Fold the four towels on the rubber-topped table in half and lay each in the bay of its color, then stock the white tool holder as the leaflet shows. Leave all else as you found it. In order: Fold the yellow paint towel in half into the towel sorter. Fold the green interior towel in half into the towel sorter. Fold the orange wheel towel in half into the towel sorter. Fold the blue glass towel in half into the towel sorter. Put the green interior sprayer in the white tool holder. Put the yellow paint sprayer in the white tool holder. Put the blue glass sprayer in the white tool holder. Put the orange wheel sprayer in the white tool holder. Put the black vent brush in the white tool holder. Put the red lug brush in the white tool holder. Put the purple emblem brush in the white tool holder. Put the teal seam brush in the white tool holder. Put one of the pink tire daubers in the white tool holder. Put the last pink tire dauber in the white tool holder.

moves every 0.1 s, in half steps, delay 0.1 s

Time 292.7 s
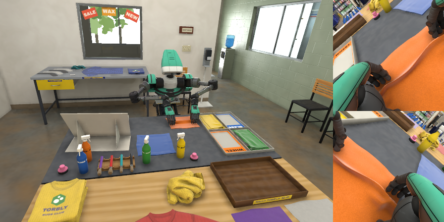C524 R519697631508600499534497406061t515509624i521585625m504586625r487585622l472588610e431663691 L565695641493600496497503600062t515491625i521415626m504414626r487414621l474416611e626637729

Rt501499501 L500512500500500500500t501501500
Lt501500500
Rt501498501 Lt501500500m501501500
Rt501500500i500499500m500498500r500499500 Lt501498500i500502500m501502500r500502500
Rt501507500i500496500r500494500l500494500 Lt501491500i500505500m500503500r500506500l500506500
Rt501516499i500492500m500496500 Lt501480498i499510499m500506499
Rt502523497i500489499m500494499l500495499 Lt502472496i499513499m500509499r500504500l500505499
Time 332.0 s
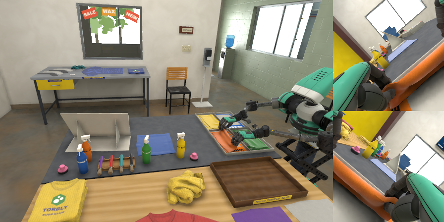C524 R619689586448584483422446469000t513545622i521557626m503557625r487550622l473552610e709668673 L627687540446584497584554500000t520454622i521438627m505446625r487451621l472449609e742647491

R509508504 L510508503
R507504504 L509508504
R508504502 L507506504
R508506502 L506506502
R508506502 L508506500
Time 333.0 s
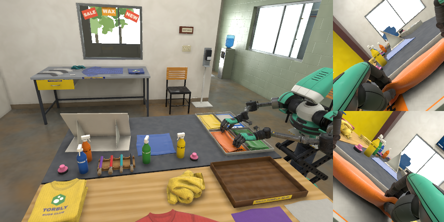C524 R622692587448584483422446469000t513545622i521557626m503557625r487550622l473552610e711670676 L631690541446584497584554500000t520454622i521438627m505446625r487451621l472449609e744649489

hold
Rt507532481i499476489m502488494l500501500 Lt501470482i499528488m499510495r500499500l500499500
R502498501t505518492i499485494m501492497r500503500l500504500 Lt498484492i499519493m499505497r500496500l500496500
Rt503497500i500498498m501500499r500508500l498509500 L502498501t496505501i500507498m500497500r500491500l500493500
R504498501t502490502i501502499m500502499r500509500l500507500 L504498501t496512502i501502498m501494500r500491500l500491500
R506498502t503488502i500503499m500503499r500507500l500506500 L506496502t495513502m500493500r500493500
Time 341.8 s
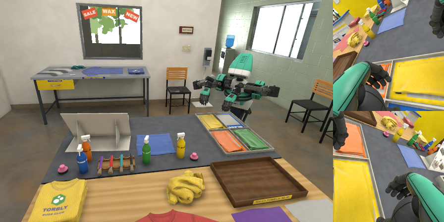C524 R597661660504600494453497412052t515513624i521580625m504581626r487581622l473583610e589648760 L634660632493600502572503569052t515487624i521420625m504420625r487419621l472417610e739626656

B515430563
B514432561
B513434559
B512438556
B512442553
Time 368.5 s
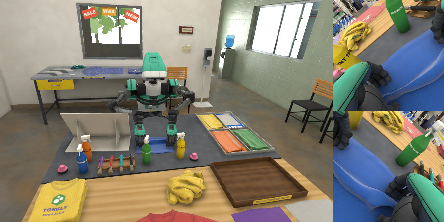C524 R464697546504600497526496403047t515518624i521580625m504580625r487580622l472582609e395662629 L508695549490599496502504600045t516480624i521418625m504422625r488417621l472418609e556643650

Rt500495501i500498500m500498500r500498500l500499500 Lt498515501i500503500m500498501r499504500l500501500
Rt500498501i500499500m500500501 Lt498514500
Rt500505500i500497500m500499500r500495500l500495500 Lt499507500i500501500r500502500l500502500
Rt500510499i500494500m500497500r500495500l500495500 Lt500496500i500502500m500501500r500505500l500505500
Rt500508499l500496500 Lt500489499i500505500m500503500
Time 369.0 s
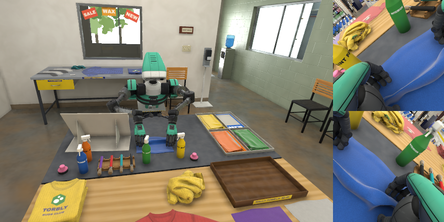C524 R464697546504600498526497403044t515519624i521578625m504580625r487577622l472579609e395662629 L508695549490599497502504600048t515484624i521421625m504420626r487421621l472420609e556643650

Rt500505500i500497500r500497500l500497500 Lt500489498m500504499
Rm500498500r500497500l500497500 Lt501488498i500505499m500506499r500503500l500502500
Rt501502500i500501500r500499500l500499500 Li500504499m500507499r500503500l500503500
Rt500499500i500502500r500503500l500503500 Lt500494500i500502500r500503500
Rt500499500i500501500m500498500r500503500l500503500 Lt500494499i500502500m500507499r500503500l500503500
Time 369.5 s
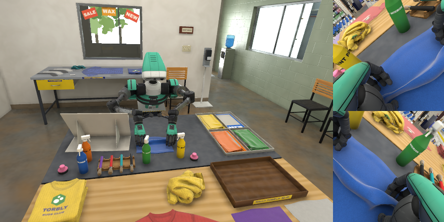C524 R464697546504600498526497403040t515520624i521574625m504577625r487573622l472575609e395662629 L508695549490599496502504600035t516475623i521428625m504421625r487427621l472426609e556643650

Rt500499500m500498500 Lt500496499i500501500
Rm500499500r500497500l501497500 Lt500492498i500504499m500507499r500502500l501502500
Rt501510499i500495499m500497499r500495500l501495500 Lt500491498
Rt502521496i500489498m500494498 Lt500492499
Rt503529492i499486497m500492498l500498500 Lt500497500m500506500r500502500l500502500
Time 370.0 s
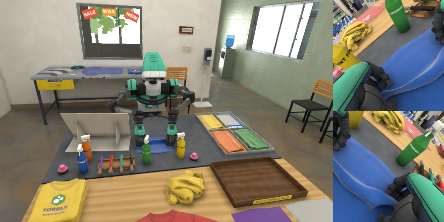C524 R464697546504600498526497403038t515520624i521572625m504575625r487571622l473573609e395662629 L508695549490599496502504600027t516469622i521432624m504424625r487430621l473428609e556643650

Rt504536487i499484496m500490498r500498500l500498500 Lt500494499i500503500m500508499
Rt502521492r500496500l500496500 Lt500495499r500503500l500502500
Rt500504500i500494499m500495500r500495500l500494500 Lt500497499i500501500l500502500
Rt500501500i500495499l500496500 Lt500495499i500503500m500508499r500503500l500502500
Rt499493503i500500501m500500501r500500499l500501500 Lt500497499i500502500
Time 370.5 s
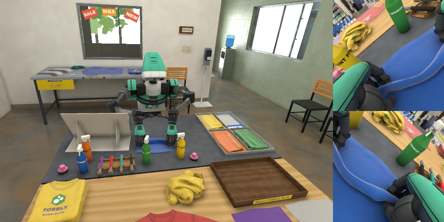C524 R464697546504600497526496404006t517544619i520563624m504566624r487566622l473567609e394662629 L508695549490599496502504600020t516465622i521434624m504425625r487433621l473431609e556643650

Rt498484504i501505501m500502501r500503500l500504500 Ll500501500
Rt498483504i501507501m500503501r500504500l500505500 Lt500501501r500502500l500502500
Rt498484503i501507501m500504501 Lt500504502i500498501m500507500
Rt498485503i500506502m500504502 Lt499506502m500506500
Ri500503501m500502502r500499500l500498500 Lt500501500i500501500m500508499l500501500
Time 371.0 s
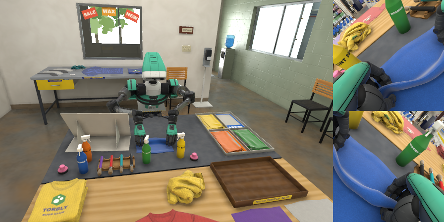C524 R464697546504600497526496403021t516532622i521568625m504568624r487569622l473572609e394662629 L508695549490599496502505600019t516464622i521435625m504427626r487435621l472434609e556643650

Rt499498501i499500500m500501500r500495500l500495500 Li500501500r500502500l500501500
Rt500507499i500495499m500498499l500494500 Lt500501501m500507499
Rt501511498i500493499m500497499 Lt500502501i500499500
Rt502518494i500490497m500495498 Lt500496499i500502499m500509498
Rt502524491i499488496m500493498r500498500l500499500 Lt501489496i499506498m500511498l500501500
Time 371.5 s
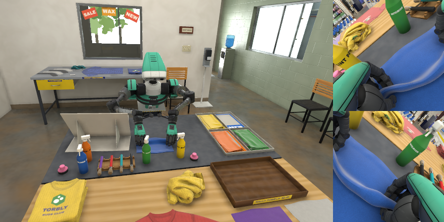C524 R464697546504600497526496403017t516534623i521564625m504567624r487565622l473566610e394662629 L508695549490599495502505600019t516465623i521435625m504427626r487437621l472435609e556643650

Rt501515495i500493498m500494499l500498500 Lt501488496i499507499
Rt500505499i500496499m500496500r500498500 Lm500511498
Rt500501500i500497500r500497500l500498500 Lt500496499r500501500l500501500
Rt499498501i500498500m500497500l500498500 Lt500499500i500501499r500502500l500502500
Rt499496502i500499500m500498500 Lt500502501i501500500m500508499
Rt499495502i500501500r500498500 Lt500505502i501499500
Rt499495501l500499500 Lt499506502i500498501m500507499
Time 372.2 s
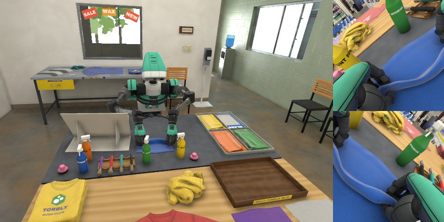C524 R464697546504600497526496404008t516540622i521562624m504565625r487561622l472563609e394662629 L508695549490599495502505600010t516459621i521439624m504429626r487439621l472437609e556643650

Rt499495501m500499500 Lt499506502r500501500
Rt499495502i500501501 Li500498501
Rt499495502 Lt500504501m500506499l500501500
hold
hold
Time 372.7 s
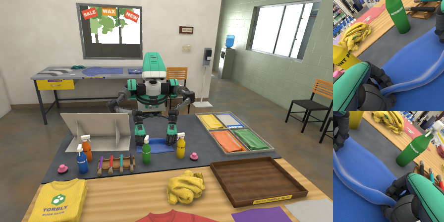C524 R464697546504600497526496404010t516538623i521563625m504564625r487560622l472562609e394662629 L508695549490599495502505600017t516465623i521436625m504430626r487440621l472438609e556643650

Rt499495501 Lt500499500i500502500m500508499
Rt499494502m500500501r500503500l500503500 Lt500495499i500503499
Rt499496501r500500499l500500499 L501510504t501486495i500508497m500511497
R498506500t500503499i500497499m500499499l500499500 Lt502478491i499512496m500514496r500501500
Rt500509497i500493498m500497499r500498500 Lt502483493i499509497
Rt500510497 Lt502487494r500501500l500501500
Rt501515495i499492498m501495499 Lt503482491i500512496m501510497r500502500l500502500
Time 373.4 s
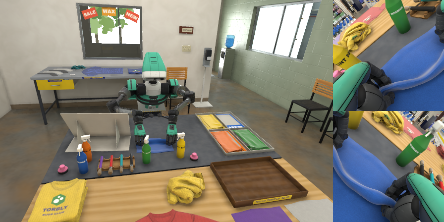C524 R464697546504600497526496404009t516539622i521561624m504564625r487560621l472562609e395662629 L508695549490599496502504600005t516458621i520440624m504436625r487441621l472438609e557643650

Rt503524488i499486495m501492497r500499500 L500508502
R498504502t504529483i499482492m501489496r500498500l500499500 L500506502t504475487i500516494m501510496
Rt504530483i499480492l500498500 Lt504470482i499519492m500512495r500501500l500501500
Ri499481492 Lt504471483m500512496r500501500
Rt504530482i500479492m500490496r500498500 Lt504469482i498520492m500513496l500501500
Rt505531481i500478491m500489496r500497500l500499500 L499504504t504469481m501513495r500501500l500501500
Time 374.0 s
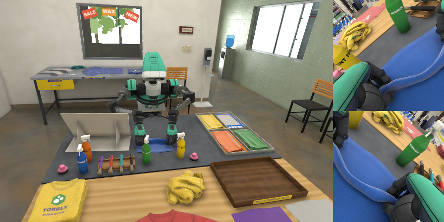C524 R464697546504600497526496404001t516545621i520560624m504562624r487559622l472560609e394662629 L509695549490599496502504600002t516457621i522440624m504438624r487443621l472441609e556643650

R498502500m500488496l500498500 Lt504468481i498522491m501513495r500502500l500502500
Rt504531481i495479491 Lm501513495r500502500
Rt504531480i496478490m501488495r500498499 L500504502t504468480r500502500
Ri499477490m501488495 Lt503467480m500514494r500502500l500501500
Rt505531480l500499500
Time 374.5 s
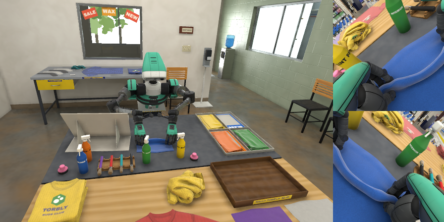C524 R464697546504600497526496404000t515546621i522560625m504561625r487556622l472558609e394662629 L509695549490599496502504600001t519456622i527441625m505439625r487445621l472443609e557643650

Ri493480491m500487495 Li493522491l500501500
Ri496478491
Ri499477490 Lm501514494
Rt507531481r500499500 Lt503466479i495524489r500501500l501501500
Rt507532480
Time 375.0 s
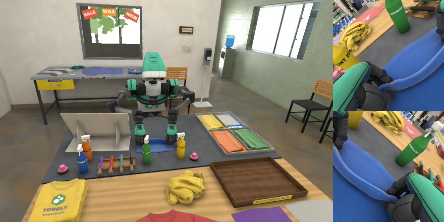C524 R464697546504600497526496403000t514546621i521559625m503561625r487555621l472557609e394662629 L508695549490599496502504600001t518456622i524440625m503441625r487446621l472444609e556643650

Rl500499500
Rm502487494r500499500
Ri498476489
R500504502
L502504500
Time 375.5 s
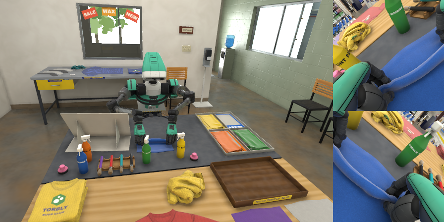C524 R464697546504600497526496403000t515546621i522559625m504561625r487555622l472556609e394662629 L508695549490599496502504600001t515456622i520440625m503441625r487447622l473445609e556643650

R502500500 L502500500
R502494500m500486494 L502494500
R502490500 L504490501
R500484500 L503486503i500525489
R500480500 L502482502l500501500
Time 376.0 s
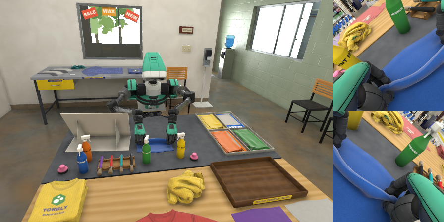C524 R464695546504600497526497403000t516546621i524558625m504561625r487555622l472556609e395661629 L509694549490599497502503600001t515456622i520440625m503441625r487447622l473445609e557643650

R500478500 L502478500
R500478500 L502476500r500501500
R500476500 L501476502e501484502
R500476500 L502476502e502482502
R500476500e500484498 L504476501
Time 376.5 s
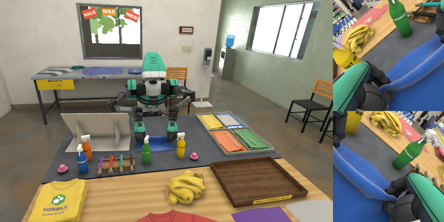C524 R464690546504600498526497403000t516546621i524558625m504561625r487555622l472556609e395659628 L509688550490599497502503600000t515456622i519440625m503442625r487448622l473446609e557640650

R500476500 L504476501
R500476500 L502474502
R500478502 L502478502
R500478500 L502478502
R502478500 L502478502
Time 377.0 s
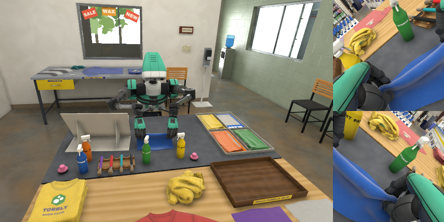C524 R464683546504600497526497403000t516546621i524558625m504561625r487554622l472556609e396656628 L509682550490599497502503600000t515456622i519440625m503442625r487448622l473446609e557637651

R502476502 L503476503t506466479
R502474502 L503476503
R500474502 L501474504
R500476502 L501474504
R502474502 L501474506
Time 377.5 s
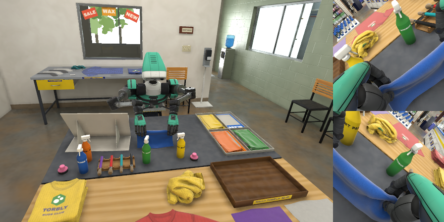C524 R465677546504600497526496403000t516546621i524558625m504561625r487554622l472556609e397653627 L510675551490599497502503600000t515456622i519440625m503442625r487448622l473446609e557634651

R502474502 L503476507
R502474502 L503474507
R502476502 L501474506
R502476502 L501476506
R501476504 L503478507
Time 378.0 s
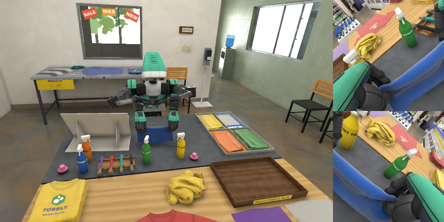C524 R465671546504600498526497403000t516546621i524558625m504561625r487554622l472556609e398651626 L510668552490599497502503600000t515456622i519440625m503442625r487448621l473446609e558632652

R501476504 L503476507
R503476505 L505476507
R503474507 L504474509
R503474507 L504474511
R503474507 L506476512e506484508
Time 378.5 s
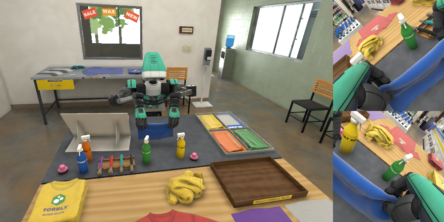C524 R466664547504600497526496403000t516546621i524558625m504561625r487554622l472556609e399648626 L511662554490599497502503600000t515456622i519440625m503442625r487448621l473446609e559630653

R503476507 L506478510
R503478507 L504480509
R503484505 L502484509
R501490504e498486500 L503488505
R502492502e500492500 L502492502
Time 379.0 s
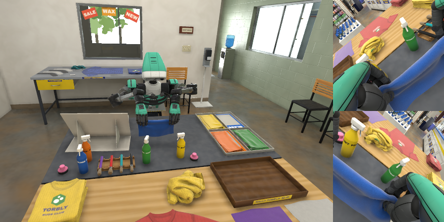C524 R467658549504600497526496403000t516546621i524558625m504561625r487554622l472556609e401645625 L512657556490599497502503600000t515456622i519440625m503442625r487448621l473446609e561627655

Re500498500
hold
hold
hold
L502498502
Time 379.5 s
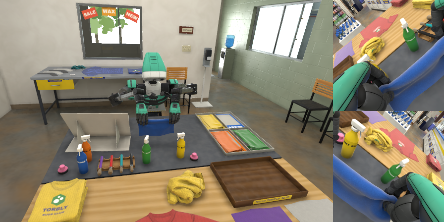C524 R467657549504600497526496403000t516546621i524558625m504561625r487554622l472556609e400644625 L512656557490599497502503600000t515456622i519440625m503442625r487448621l473446609e561626655

hold
hold
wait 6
B500501501
B501504507
B503509516
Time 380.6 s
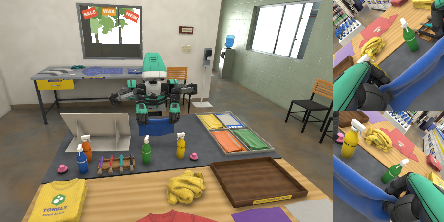C524 R468658549504600497526496404000t516546621i524558625m504561625r487554622l472556609e401644625 L512656557490599497502503600000t515456622i519440625m503442625r487448621l473446609e561626655

B506515527
B507521537
B508526546
B509531554
B511535562
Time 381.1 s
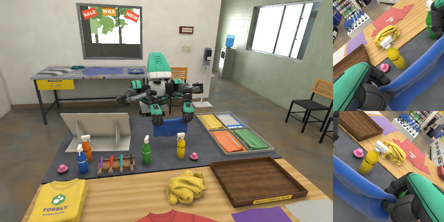C524 R497658549505600498537497407000t516546621i524558625m504561625r487554622l472556609e422644617 L541656561490599496491503600000t515456622i519440625m503442625r487448621l473446609e578626665

R501498503r500499500 Lm501513494 B512538568
L504500502 B512541573
B512544577
R500496504500500500500 B513546580
R499496504 B513546581
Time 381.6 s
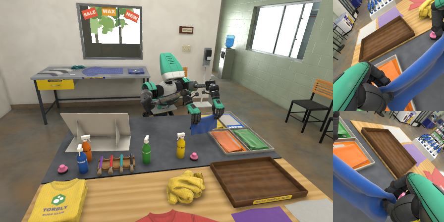C524 R565658561505600499559497420000t516546621i524559625m504561625r487554622l472556609e475644608 L604656585491599494465503594000t514456622i519440625m502442625r487448622l473446609e613626694

Lm502514494 B513545580
B513544577
B513543574
Lt507465479i500526489 B512540570
Rt504532480 B511536564
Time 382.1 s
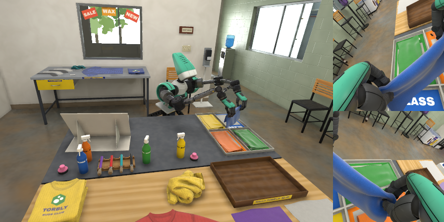C524 R635658596505600501580497440000t517546621i524559625m504560625r487554622l472556609e535644615 L665656630494599491440503580000t513456622i519440625m502441626r487448621l473446609e642626737

Lr500501500l500501500 B509532557
Lt507464478m502515493 B508528549
Li497526488 B507522539
B506516529
B504511520
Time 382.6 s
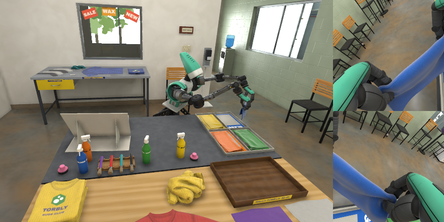C524 R675657632504600501591497458000t517547621i524559625m504560625r487554622l472556609e573644629 L698656671495599490425503566000t514456622i522441626m503441626r487449622l473447609e654626771

B502505510
hold
hold
hold
Rm501487494
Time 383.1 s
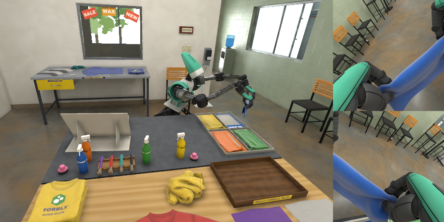C524 R681657638504600502592497461000t517547621i524559625m504560625r487554622l472556609e580644633 L703656679496599490422503563000t514456622i522441626m503441626r487449622l473447609e655626777

hold
hold
hold
hold
hold
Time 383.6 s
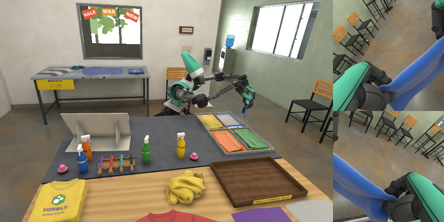C524 R681658638504600502592497461000t517547621i524559625m504560625r487554622l472556609e580644632 L703656679496599490422503563000t514456622i522441626m503441626r487449622l473447609e655626777

R497500499500498500500 L496500500500498500500
R495500498500496500500 L489500501
R489498494500494500500 L481498498500494500500
R483498492500492500500 L474498497500492500500
R480498490500490500500 L465500496502490499500
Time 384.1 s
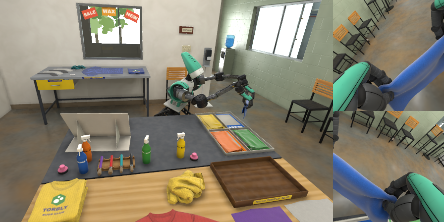C524 R680658638504600502593497463000t517547621i524559625m504560625r487554622l472556609e579645632 L701656679496599490421503561000t514456622i522441626m503441626r487449622l473447609e655626778

R477498489500488500500 L459500497502488499500
R472500487500486500500 L454498495502486499500
R469502486500484500500 L450500492500486500500
R469500486501484502500 L446500492501486502500
R469498486503484501500 L444500493503484501500e491480491
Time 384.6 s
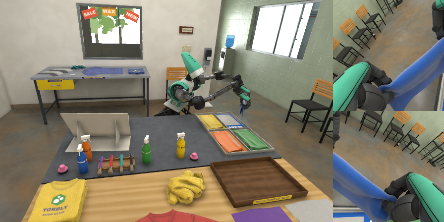C524 R673658635504600502597496475000t517547621i524559626m504560625r487554622l472556609e572647627 L690656678498599490414503552000t514456622i522441626m503441626r487449622l473447609e655623779

R468500484502482499500 L441500492503482501500e490476487
R466500485500482500500 L441500492502482499500e491482485
R467500486500482500500l501499500 L443500491502484499500e490482483
R470504487501482502500 L445504490503484501500
R472496487500484500500 L449496490500484500500
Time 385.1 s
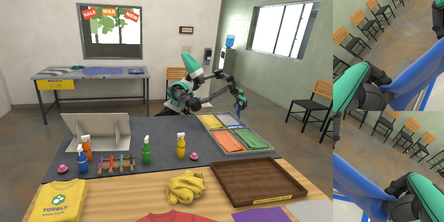C524 R665659632504600504599497490000t518547621i525559626m504560625r487554622l472555609e564650623 L674657676499600491407503538000t513456622i522441626m503441627r487449622l473447609e652619776

R471502489501484502500 L448500493503486501500
R473500490503484501500 L450500492503488501500
R473502490501486502500 L454502491502486499500
R473504490500486500500 L454504491502486499500
R473504490500484500500 L449502490500486500500
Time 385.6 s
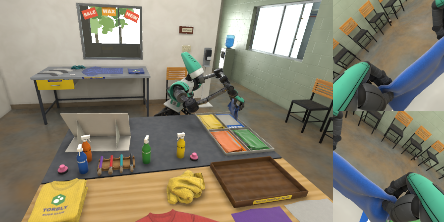C524 R657659629503600505600497505000t518547621i525559626m504559625r487554622l473555609e558651621 L661657674501600492403503525000t513456622i522441626m503441627r487449622l473447609e649615770

R471504489500484500500 L447502491500486500500e483484473
R472502491503484501500 L449502490503486501500
R472504491503484501500 L451504490503486501500l500501500
R474508492500486500500 L455506488500486500500
R477506493500488500500 L458506491500488500500m502516492
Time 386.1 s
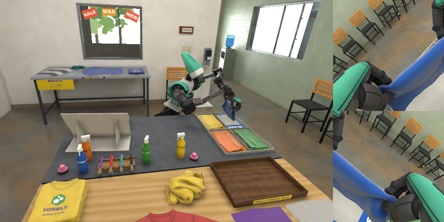C524 R650660626502600506598497519000t518547621i524559626m504559625r487554622l473555609e552652620 L647658672502600493401503511000t512456622i522441626m503441627r487449622l473447609e644612761

R479504492501488502500 L462506493502490499500
R480506496501490502500 L468506493502490499500
R483506497500492500500 L473506495500492500500
R487508495500494500500 L478508495500494500500
R488510497500496500500 L481512498
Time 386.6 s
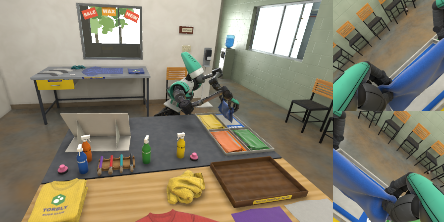C524 R644662625501600507596497529000t518547621i524560626m504559625r487554622l473555609e548653619 L638660670503600493400504502000t512456622i522441626m503441627r487449622l473448609e640612754

R488514499502496499500 L483514497501496502500
R490516498502496499500 L486516498
R492516497500496500500 L488514497500498500500
R493514499 L490514498502498499500
R494510501500498500500 L491512500
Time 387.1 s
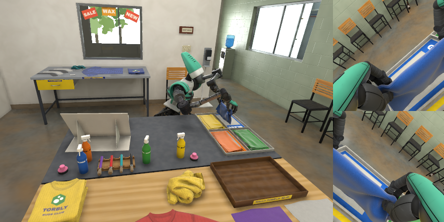C524 R641666624502600507595496532000t519547621i524560626m504559625r487554622l473555609e544655618 L633664669503600493400503499000t512456622i522441626m503441627r487449622l473448609e639613751

R496506500 L494508501500498500500
Le497496499
R500500500
L500498500
hold
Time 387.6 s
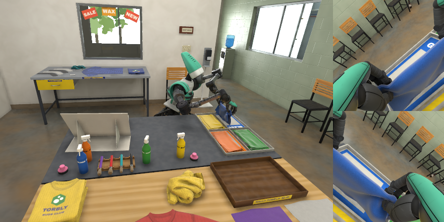C524 R640667624502600507594496533000t519547621i524560626m504559625r487554622l473555609e543655618 L632666669504600494400504497000t512456622i522441626m504441627r487449622l473448609e638613750

hold
hold
hold
R501498502
hold
hold
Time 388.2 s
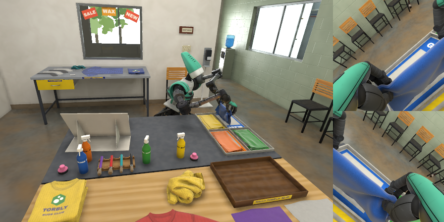C524 R640667624502600507594496533000t519547621i524560626m504559625r487554622l473555609e543655618 L632666669504600494400503497000t512456622i522441626m504441627r487449622l473448609e638613750

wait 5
R500502500 L500502500
R500504500 L500504500
R501510502 L501508502
R501512502499500503500 L502512504
R501514502 L502516504498500501500
